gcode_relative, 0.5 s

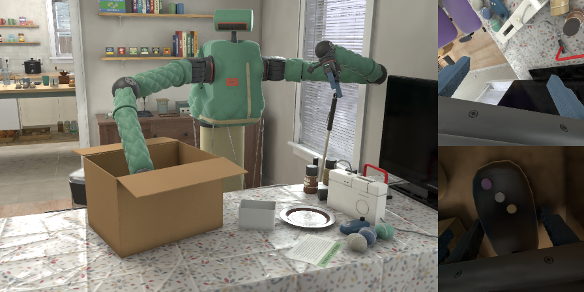R 875 -629 17, 0 0 -100, 96 30 0, 78. L 703 242 492, 57 0 -82, -59 69 -41, 110. Camera 2282 -823 709, -92 31 -25, 31 95 0

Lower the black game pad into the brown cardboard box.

T1 G91 G1 X-1.1 Y-0.1 Z37.4 A-0.2 B-0.2 C0.0 S77.8
T2 G91 G1 X-1.0 Y0.0 Z0.6
